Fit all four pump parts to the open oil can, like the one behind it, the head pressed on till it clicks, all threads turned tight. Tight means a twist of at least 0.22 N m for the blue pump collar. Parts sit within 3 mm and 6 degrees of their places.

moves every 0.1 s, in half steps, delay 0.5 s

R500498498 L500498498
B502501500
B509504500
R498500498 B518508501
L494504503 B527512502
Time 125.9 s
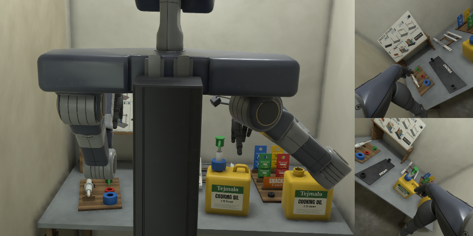C515 R554617607500600500500500600096t515488623i521606624m504606625r487607622l472604602e607609542 L453606634500600500500500400096t515512623i521394624m504394625r487393622l472396602e448621570

B534515502
B541518502
B546520502
B550522502
B552523502
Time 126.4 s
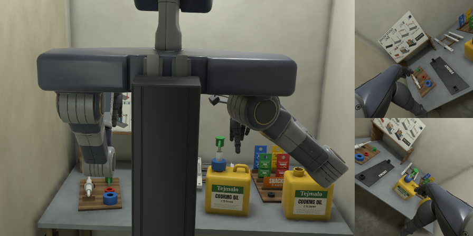C515 R551617613500600500500500600096t515488623i521606624m504606625r487607622l472604602e603609550 L450606641500600500500500400096t515512623i521394624m504394625r487393622l472396602e444621577

B554524503
B554524503
B552523503
B549521502
B544519502
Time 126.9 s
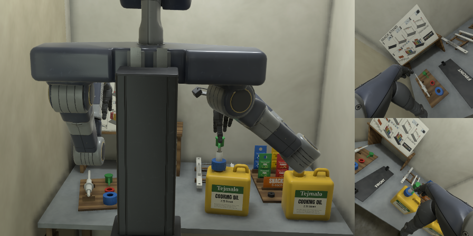C515 R538617640500600500499500600096t515488623i521606624m504606625r487607622l472604602e592609576 L437606667500600500501500400096t515512623i521394624m504394625r487393622l472396602e432621603

B538517502
B531514502
B524511501
B516507501
B507503500
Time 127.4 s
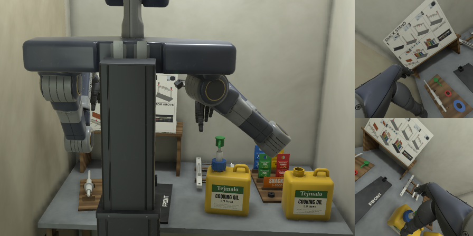C515 R524617669500600500498500600096t515488623i521606624m504606625r487607622l472604602e579609605 L422607695500600500502500400096t515512623i521394624m504394625r487393622l472396602e419621630

hold
hold
hold
hold
hold
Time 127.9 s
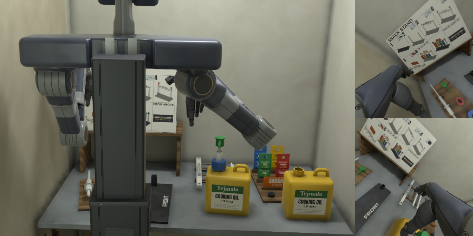C515 R518617681500600500498500600096t515488623i521606624m504606625r487607622l472604602e573609617 L416607706500600500503500400096t515512623i521394624m504394625r487393622l472396602e413621641

hold
hold
hold
R499498496 L499498496
hold
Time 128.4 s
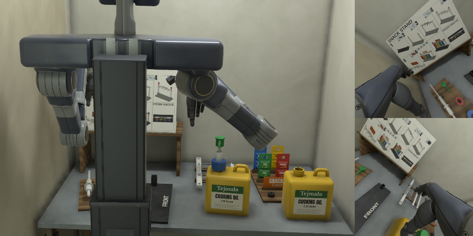C515 R519617680500600500498500600096t515488623i521606624m504606625r487607622l472604602e573609617 L417606705500600500502500400096t515512623i521394624m504394625r487393622l472396602e413621641

hold
Ri501500500m501500500r500484501l500495502
Ri502500500r500456492l502471507
Ri502500500m502500500r502438465l506442491 L499498496
Rr503453448l507442463
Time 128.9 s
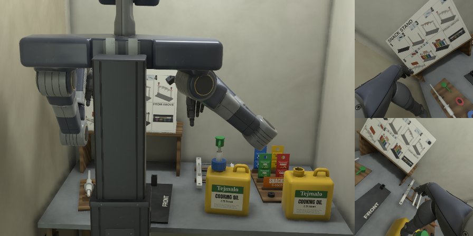C515 R518617680500600500498500600096t515488623i521606624m504606625r487607622l472604602e573609617 L417606705500600500502500400096t515512623i521394624m504394625r487393622l472396602e413621641

Rr502479458l505468455
Rr501497481l501493467
Rl500500490
Rt500502501i500496501m500498500r500501496l500501495 L500498498
Rt500511501i500486501m500489500 L520492499502506502500
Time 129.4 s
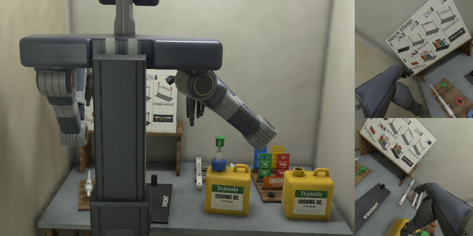C515 R518617680500600500498500600096t515488623i523605624m506606625r489543589l478545593e573609617 L417606706500600500502500400096t515512623i521394624m504394625r487393622l472396602e413621641

Rt500511501i501486501m500488500 L545482501504514501500
Rt500513501i501489500m500488500 L571474503507522503500
R500500498t500512500i500489500m500488500 L590468506509528503500
R492514503500490500500t500512500i500491500m500488500 L596464507509532503500
R481536509500478500500t500504500i500496500m500495500 L596464505509532505500
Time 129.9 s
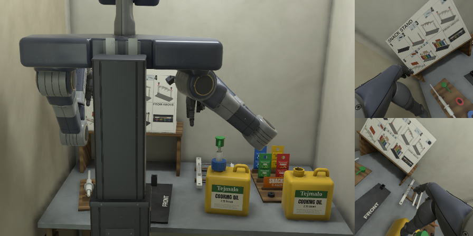C515 R518617680500600500498500600094t515492624i523599626m506603625r490540567l478539560e573609617 L419606706500600500501500400096t515512623i521394624m504394625r487393622l472396602e414621642

R470560517500466500500t500504500i500498500m500495500 L596464505509530505500
R461580523500456502500t500508500i500496500m500496500r500500499e487526468 L596464505509530503500
R453590524500454502500t499500500i500499500m500498500e488522476 L594464505509532503500
R449592524502456502500t500508499i500495499m500495499e487516492 L594466505509532503500
R439584522502462500500t500499500i500501500m501500500 L594466505509530503500
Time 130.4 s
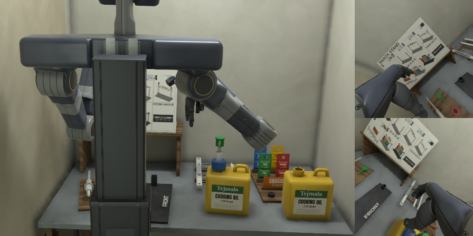C515 R517621681500600500489500599059t515509625i524582626m506584625r490540566l478539559e572611615 L443597708497600508474507404096t515512623i521394624m504394625r487393622l472396602e421615647

R428576520502470500500t500499500m500501500 L594464505509530503500
R417568515502478502500 L594464505509530503500
R411562513500486502500m500501500 L594464505509530503500
R404554510500492500500 L594464505511532502500
R402546508 L592464505511532502500
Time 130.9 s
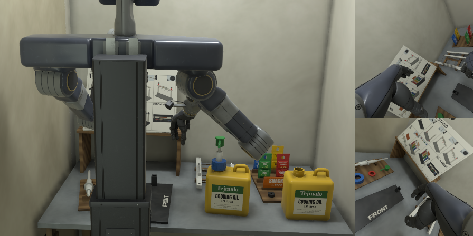C515 R504645688500600499451501587048t515516624i524579625m506579625r490540566l478539559e568617612 L470588710497599516447512416096t515512623i521394624m504394625r487393622l472396602e431606652

R400540506502502500500e441516546 L592466505509530503500
R395536505502506500500e435512547 L594464505509530503500
R395536503502508500500e428510546 L594464505510532500500
R395536503502510502500e426506544 L592464505510532500500
R399538502502510502500e426500544 L590464506509530503500
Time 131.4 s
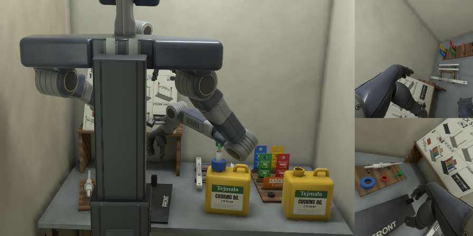C515 R480662692500600499441501580053t515513625i524581626m506581625r490540566l478539559e555622623 L497578713499597525424516437096t515512623i521394624m504394625r487393622l472396602e442594656

R403542504502508500500e424494543 L590466506509528503500
R415542504502508500500e429494534 L580470505508526501500
R431540501502506502500e439494524 L567474503508524501500
R456534501502504502500 L549478502506518501500
R476528500 L535484500506512499500
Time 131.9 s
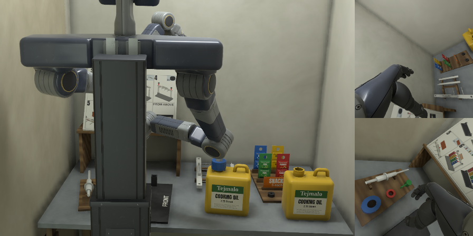C515 R452673694500600499446501584054t515513625i524581626m506581625r490540566l478539559e536624636 L524568715504595532409516463096t515512623i521394624m504394625r487393622l472396602e453575656

R488516500 L518492501504506499500
R496506499 L504498499
R498500498500502500500
hold
hold
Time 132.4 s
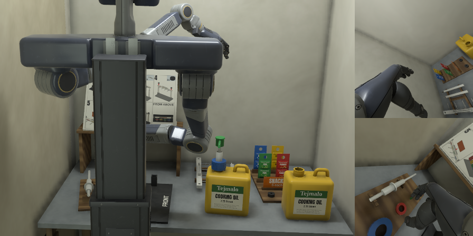C515 R437684695500600500449500586054t515513625i524581626m506581625r490540566l478539559e522623641 L541562717509593536403516483096t515512623i521394624m504394625r487393622l472396602e461554651

R500498498 L497498496
hold
hold
hold
hold
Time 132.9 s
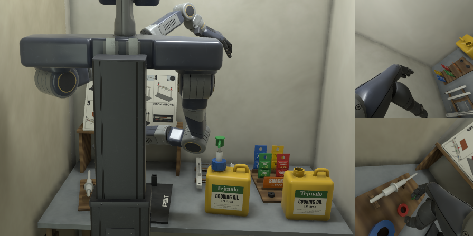C515 R436684695500600500450500587054t515513625i524581626m506581625r490540566l478539559e521623641 L542562717509593536403516483096t515512623i521394624m504394625r487393622l472396602e461552650

hold
L495498495
R497498496 L493498493
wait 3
R498522498
R498546498
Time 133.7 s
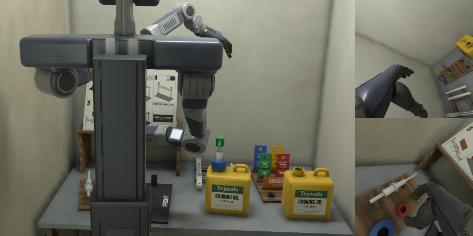C515 R436684695500600500450500587054t515513625i524581626m506581625r490540566l478539559e522623641 L542562717509593536403516483096t515512623i521394624m504394625r487393622l472396602e461553650

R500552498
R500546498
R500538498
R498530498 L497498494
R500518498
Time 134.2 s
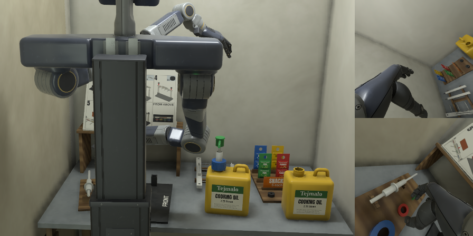C515 R436688695500600500450500587054t515513625i524581626m506581625r490540566l478539559e520624641 L542562717509593536403516483096t515512623i521394624m504394625r487393622l472396602e461554650

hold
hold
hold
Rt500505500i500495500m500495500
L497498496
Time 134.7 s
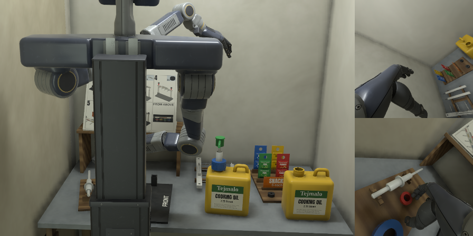C515 R436699695500600500450500587054t515513625i524581626m506581625r490540566l478539559e517624639 L542561717509593536403516483096t515512623i521394624m504394625r487393622l472396602e461554650

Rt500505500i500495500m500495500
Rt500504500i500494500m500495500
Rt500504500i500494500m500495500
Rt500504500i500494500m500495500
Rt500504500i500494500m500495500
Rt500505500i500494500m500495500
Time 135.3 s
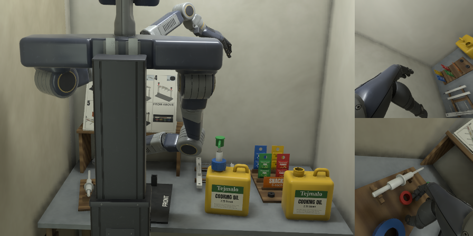C515 R436699695500600500450500587044t515517625i524576626m506576625r490540566l478539559e517625639 L542562717509593536403516483096t515512623i521394624m504394625r487393622l472396602e461554650

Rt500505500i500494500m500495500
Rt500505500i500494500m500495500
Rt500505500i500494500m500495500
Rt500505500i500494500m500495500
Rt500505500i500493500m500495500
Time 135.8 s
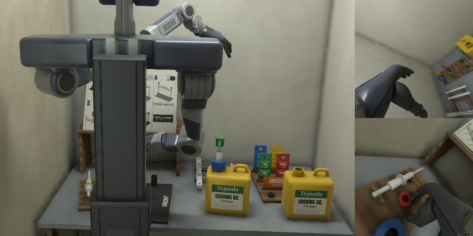C515 R436699695500600500450500587030t515523625i524567626m506568625r490540566l478539559e517625639 L542561717509593536403516483096t515512623i521394624m504394625r487393622l472396602e461554650

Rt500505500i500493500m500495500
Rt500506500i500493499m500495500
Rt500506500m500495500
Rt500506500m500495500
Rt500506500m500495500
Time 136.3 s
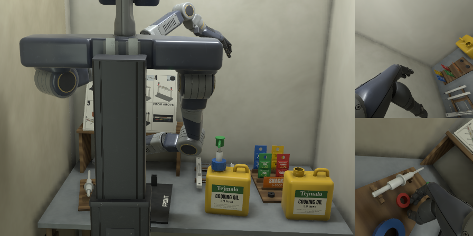C515 R436699695500600500450500587014t515530625i524558626m506561625r490540566l478539559e517625639 L542561717509593536403516483096t515512623i521394624m504394625r487393622l472396602e461554650

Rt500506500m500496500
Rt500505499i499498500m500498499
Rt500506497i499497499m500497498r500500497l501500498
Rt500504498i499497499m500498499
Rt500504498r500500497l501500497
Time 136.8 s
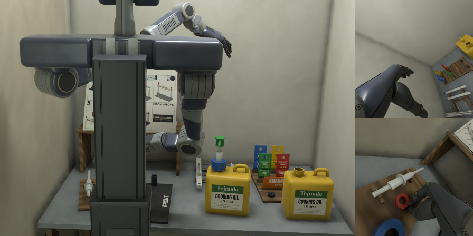C515 R436699695500600500450500587000t515539625i524551625m506553625r490540566l478539559e517625639 L542562717509593536403516483096t515512623i521394624m504394625r487393622l472396602e461554650

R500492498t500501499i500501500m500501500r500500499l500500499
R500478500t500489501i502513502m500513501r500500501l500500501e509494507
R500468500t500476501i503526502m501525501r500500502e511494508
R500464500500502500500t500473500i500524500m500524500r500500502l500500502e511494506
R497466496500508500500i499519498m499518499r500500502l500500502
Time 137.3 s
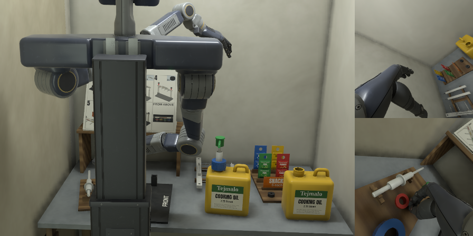C515 R436699695500600500450500587000t515541624i524550625m507551625r490540563l479539557e517625639 L542561717509593536403516483096t515512623i521394624m504394625r487393622l472396602e461554650

R491468493500516500500i498509498
R486474490500524500500t500497500
R482478489502530500500
R479482485502534500500
R477486485500536500500
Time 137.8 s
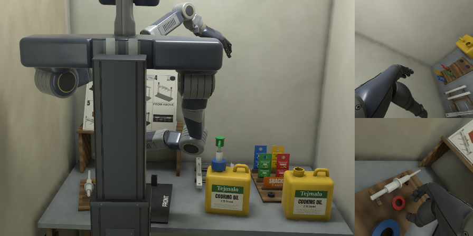C515 R436691695500600500453500588046t515515624i525577626m507577625r490540565l479539559e520624640 L542561717509593536403516483096t515512623i521394624m504394625r487393622l472396602e461554650

R480488487500536500500
R482488487500532498500
R486490490500522498500
R493494495500510500500
hold
